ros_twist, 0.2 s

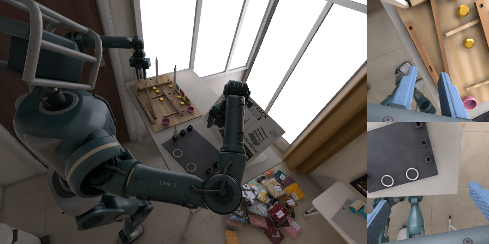R 459 -299 327, -1 -2 -100, 1 -100 2, 110. L 479 351 210, 0 -1 -100, 67 -74 0, 30. Base. Camera 41 -518 869, 46 48 -74, 77 -63 8

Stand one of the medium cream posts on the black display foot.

right_twist: {linear: {x: 0.000, y: 0.000, z: 0.000}, angular: {x: 0.00, y: 0.00, z: 0.00}}
right_gripper: {position: 0.110}
left_twist: {linear: {x: 0.019, y: 0.244, z: 0.032}, angular: {x: 0.03, y: -0.01, z: 0.42}}
left_gripper: {position: 0.030}
cmd_vel: {linear: {x: 0.000, y: 0.000}, angular: {z: 0.00}}
